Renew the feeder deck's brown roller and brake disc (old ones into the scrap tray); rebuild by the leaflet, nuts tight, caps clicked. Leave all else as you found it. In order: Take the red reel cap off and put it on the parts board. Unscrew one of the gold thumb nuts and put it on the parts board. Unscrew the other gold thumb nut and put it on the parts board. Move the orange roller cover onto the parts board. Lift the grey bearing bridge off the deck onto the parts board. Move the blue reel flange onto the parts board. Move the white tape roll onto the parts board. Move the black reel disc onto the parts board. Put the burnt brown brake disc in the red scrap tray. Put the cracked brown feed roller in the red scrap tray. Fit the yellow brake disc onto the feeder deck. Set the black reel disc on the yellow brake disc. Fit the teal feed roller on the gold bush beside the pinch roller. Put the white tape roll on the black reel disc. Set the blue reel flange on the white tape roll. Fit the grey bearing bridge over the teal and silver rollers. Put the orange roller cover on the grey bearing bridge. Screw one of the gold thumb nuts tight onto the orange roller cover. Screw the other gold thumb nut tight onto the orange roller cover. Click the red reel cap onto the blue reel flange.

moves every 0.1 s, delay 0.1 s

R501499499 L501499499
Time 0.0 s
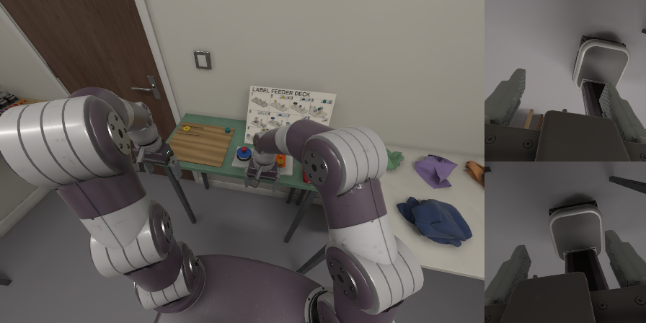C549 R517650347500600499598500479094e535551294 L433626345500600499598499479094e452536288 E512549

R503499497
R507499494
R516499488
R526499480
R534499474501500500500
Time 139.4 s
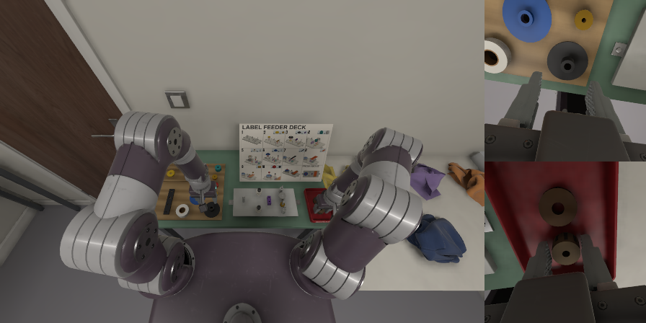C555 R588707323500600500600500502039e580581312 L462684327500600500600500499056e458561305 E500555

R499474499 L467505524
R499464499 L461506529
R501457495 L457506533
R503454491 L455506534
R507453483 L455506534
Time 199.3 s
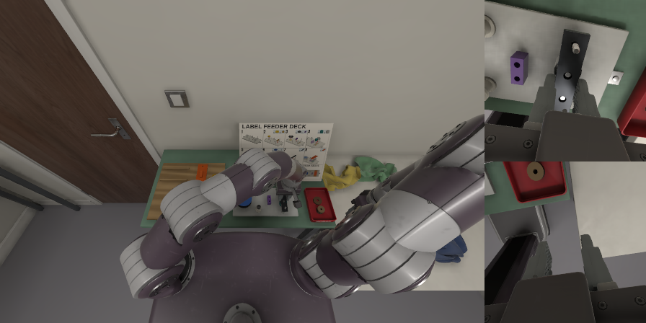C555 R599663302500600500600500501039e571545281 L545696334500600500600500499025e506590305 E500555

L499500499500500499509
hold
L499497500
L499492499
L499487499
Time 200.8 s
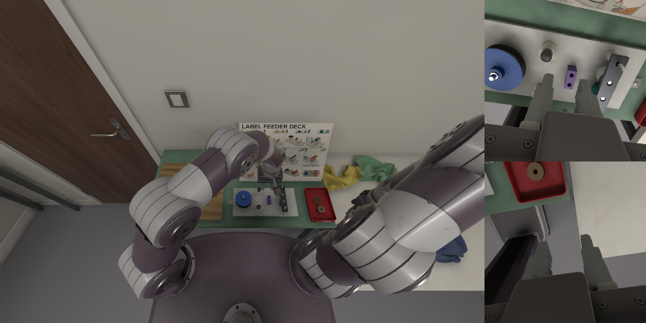C555 R599663302500600500600500501039e571545281 L523683343501600499600499499030e493575308 E500555

L446500518
L447499519
L446499519
L446499519
L445500519
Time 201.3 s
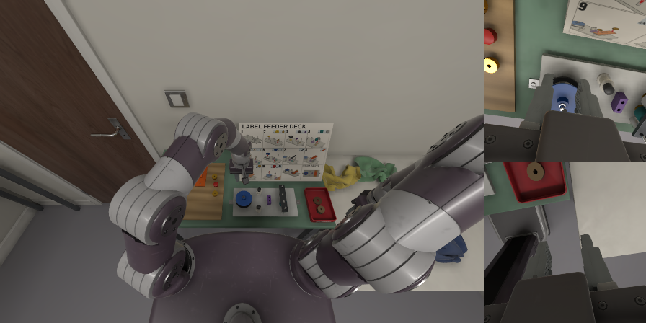C555 R599663302500600500600500501039e571545281 L495683353501600500600499499030e477571314 E500555

L446500518
L446499518
L446500519
L446504519
L447509518
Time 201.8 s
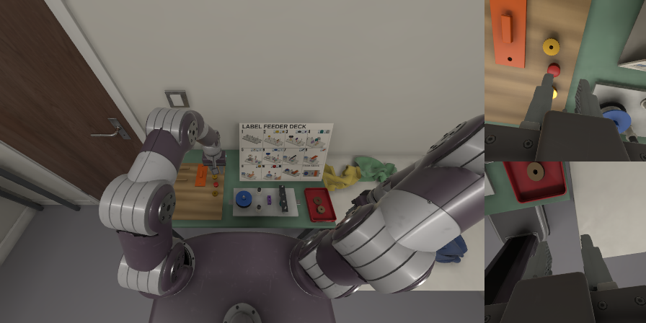C555 R599663302500600500600500501039e571545281 L467684363501600500600499499030e461572320 E500555

L453516516
L460522513
L472525509
L483525505
L492519503
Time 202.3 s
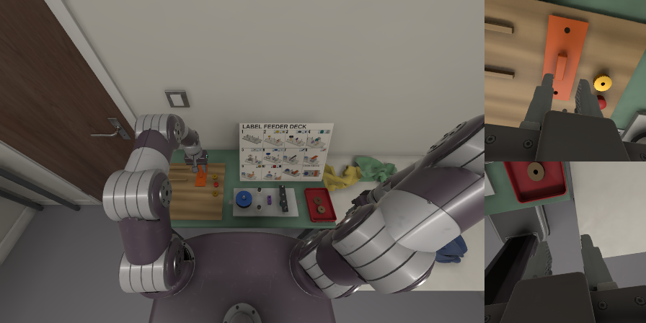C555 R599663302500600500600500501039e572545281 L447694370501600499600499499030e449581327 E500555

L497512501
L499506499
hold
L500499499
hold
hold
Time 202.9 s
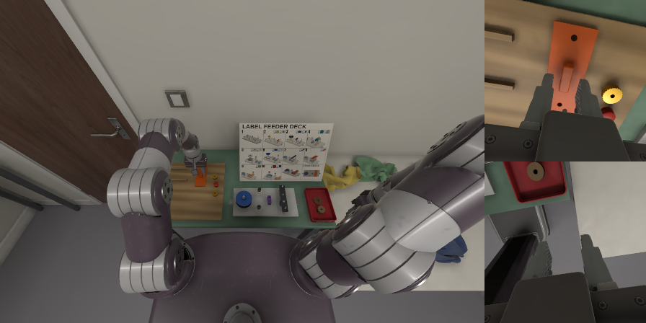C555 R599663302500600500600500501039e572545281 L446699371501600500600499499030e447586329 E500555

hold
L500504500
L500509500
L499511499
L499510499
L500506499
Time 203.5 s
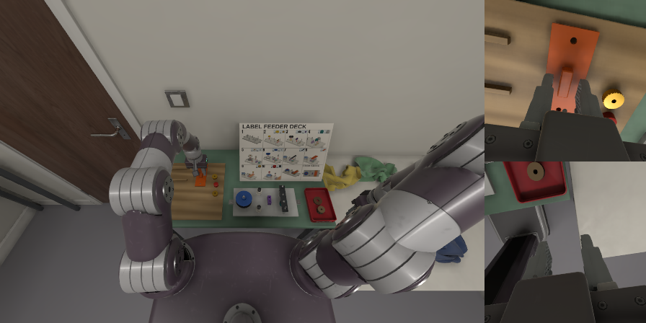C555 R599663302500600500600500501039e571545281 L446702371501600500600499499030e447589330 E500555

hold
hold
L499499499500500500470
hold
hold
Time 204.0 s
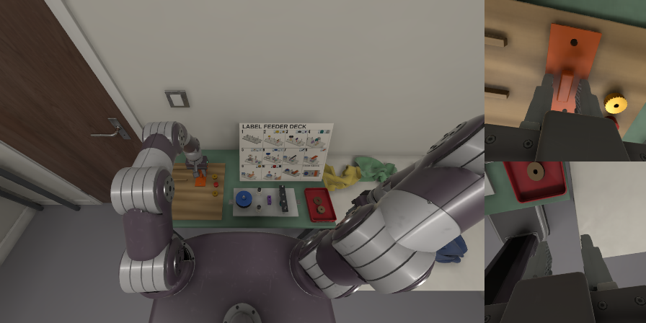C555 R599663302500600500600500501039e571545281 L446704371501600500600499499025e447590331 E500555

hold
hold
hold
L500493499
L500485499
L500474499
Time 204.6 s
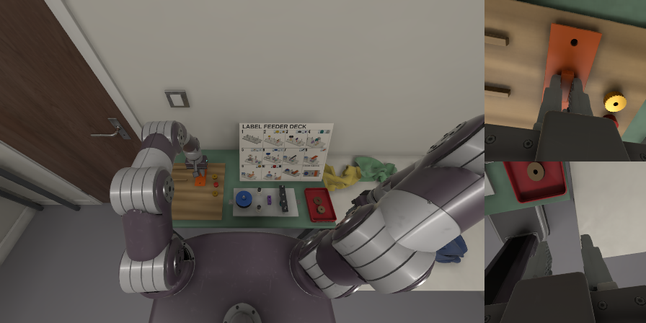C555 R599663302500600500600500501039e572545281 L446703371501600500600499499013e447590330 E500555

L500465499
L504461498
L511463495
L522470491
L533480488
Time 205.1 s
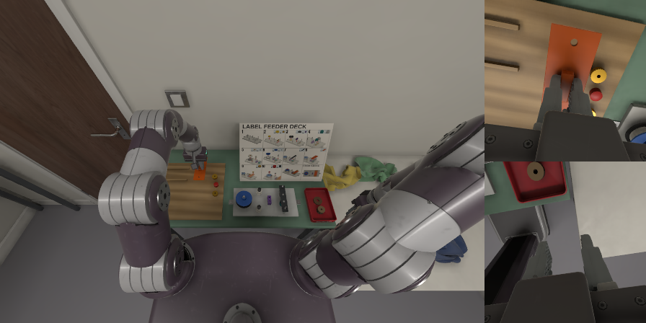C555 R599663302500600500600500501039e572545281 L450684370500600501600500499013e449576325 E500555

L543490484
L550497481
L552500480
L553499480
L553499479
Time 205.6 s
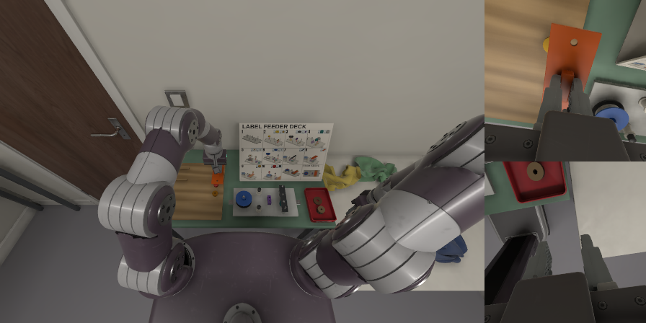C555 R599663302500600500600500501039e571545281 L473681361500600500600500499013e462570319 E500555

L553500480
L553500480
L553500480
L554499479
L553499479
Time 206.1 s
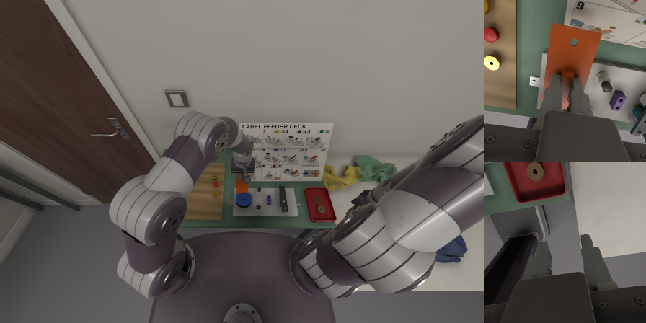C555 R599663302500600500600500501039e571545281 L502681351499600500600501499013e478570313 E500555

L553500479
L553500480
L552499480
L551500480
L546502482
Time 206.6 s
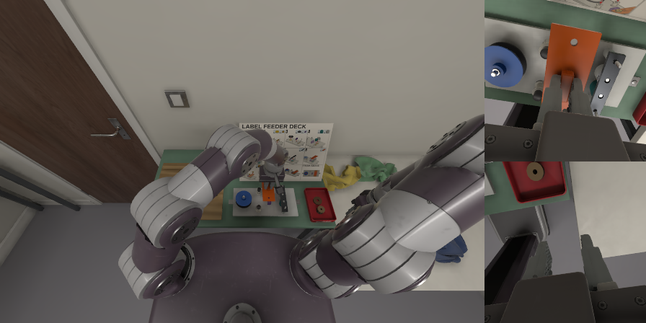C555 R599663302500600500600500501039e571545281 L529681340499600500600501499013e494573307 E500555

L539505484
L527509489
L516511493
L507510497
L502507498
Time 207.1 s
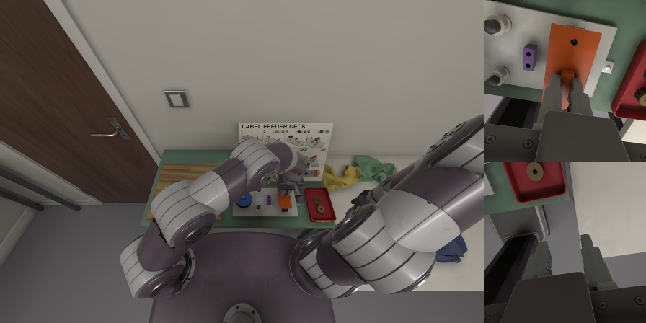C555 R598663302500600500600500501039e571545281 L545685335500600500600500499013e504581304 E500555

hold
L499500499
hold
hold
L499502499
L499505499
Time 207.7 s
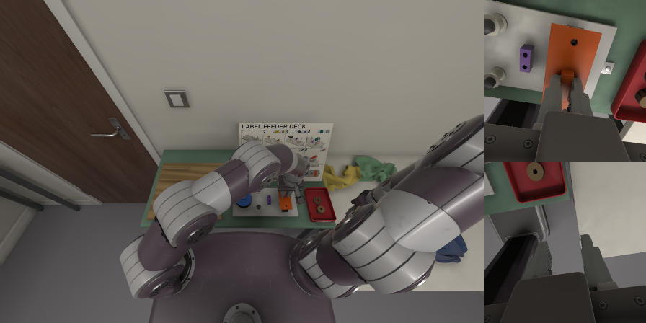C555 R599663302500600500600500501039e571545281 L545687335500600500600500499013e504582304 E500555

L499508499
L499510499
L499509499
L499506500
L499502500
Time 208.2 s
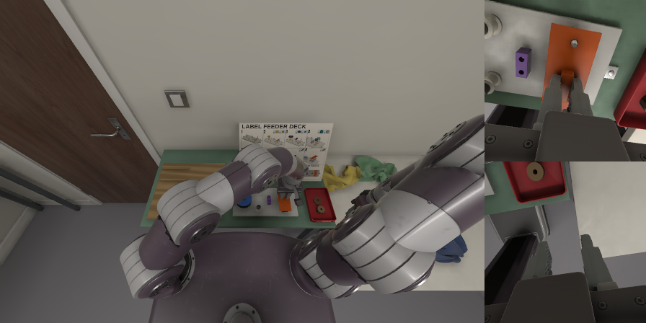C555 R599663302500600500600500501039e571545281 L545692334500600500600500499013e505585304 E500555

hold
hold
L499501499
L499502499
hold
L499501499
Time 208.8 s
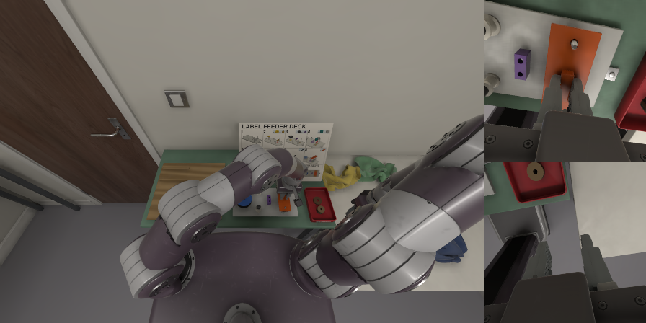C555 R599663302500600500600500501039e571545281 L545692335500600500600500499013e506586305 E500555

hold
hold
L499501499500500500510
L499501499500500500509
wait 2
L499497499
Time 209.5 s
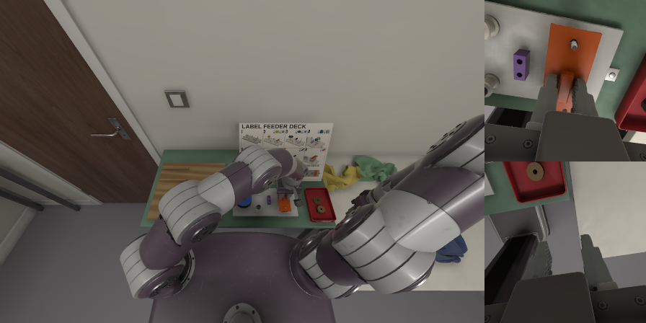C555 R599663302500600500600500501039e571545281 L545693335500600500600500499022e506587305 E500555

L499493499
L499486499
L499479500
L497479500500500500518
L493484501
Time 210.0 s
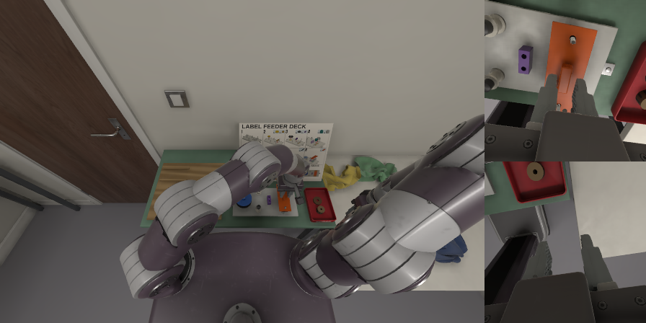C555 R599663302500600500600500501039e571545281 L545687335500600500600500499022e505583304 E500555

L486490505
L476495508
L467498512
L458500516
L451500518
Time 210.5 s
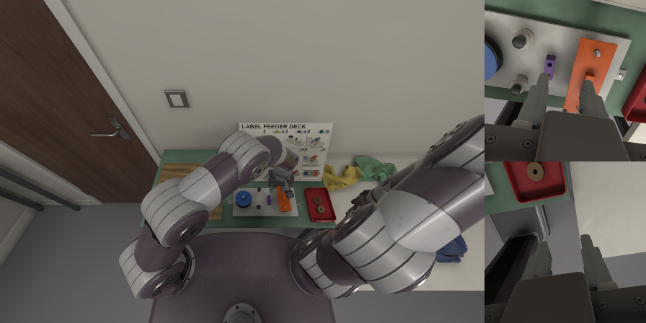C555 R598663302500600500600500501039e571545281 L536683338500600500600500499040e499577306 E500555

L448499519
L447499519
L447499520
L447499520
L446499520
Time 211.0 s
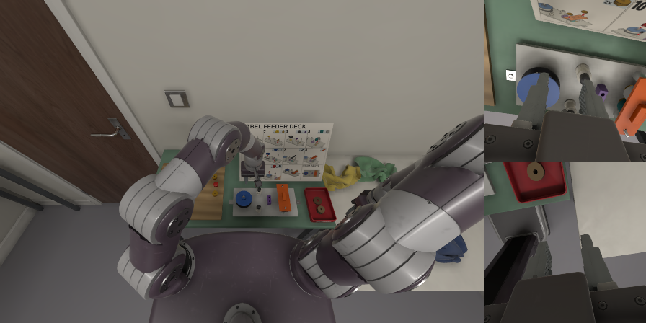C555 R599663302500600500600500501039e571545281 L507683350501600500600499499040e484572313 E500555

L446499520
L446500520
L448502519
L449506519
L454513517
